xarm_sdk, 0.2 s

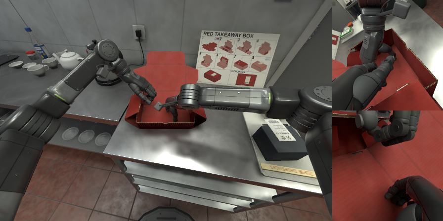R 554 -23 817, 0 0 -100, 94 35 0, 61, tips 14 8 124, 21 84 125, 4 84 125, -12 86 122, -28 88 109. L 558 120 901, -8 8 -99, 0 100 8, 0, tips 64 -96 80, 23 -81 105, 5 -84 111, -13 -78 106, -32 -69 91. Base. Head 0 38. Camera 152 1 1276, 69 0 -73, 1 -100 0
right.set_servo_cartesian([554.2, -23.0, 816.9, 179.9, -0.1, 110.2])
right.set_gripper_position(542)
right.move_thumb(14.5, 7.7, 124.3)
right.move_index(21.2, 84.0, 125.0)
right.move_middle(3.8, 83.9, 124.7)
right.move_ring(-12.4, 86.2, 121.7)
right.move_little(-27.8, 87.9, 109.2)
left.set_servo_cartesian([558.0, 120.3, 900.6, 175.4, -4.7, -179.9])
left.set_gripper_position(0)
left.move_thumb(64.2, -95.7, 79.6)
left.move_index(22.8, -80.6, 104.9)
left.move_middle(5.1, -84.4, 111.0)
left.move_ring(-13.2, -78.4, 105.9)
left.move_little(-31.6, -68.7, 91.4)
base.move(0.0, 0.0, 0.0)
head.move(0.4, 38.1)

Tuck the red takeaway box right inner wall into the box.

right.set_servo_cartesian([552.2, -24.1, 806.9, 180.6, 0.0, 110.3])
right.set_gripper_position(553)
right.move_thumb(14.6, 7.9, 124.1)
right.move_index(21.1, 86.2, 125.9)
right.move_middle(3.7, 85.4, 125.5)
right.move_ring(-12.4, 86.3, 121.7)
right.move_little(-27.9, 87.9, 109.2)
left.set_servo_cartesian([558.9, 123.1, 880.1, 175.4, -4.8, -179.9])
left.move_thumb(64.5, -95.6, 79.6)
left.move_index(22.7, -80.8, 104.9)
left.move_middle(5.2, -84.2, 111.0)
left.move_ring(-13.3, -78.5, 105.9)
left.move_little(-31.9, -68.9, 91.5)
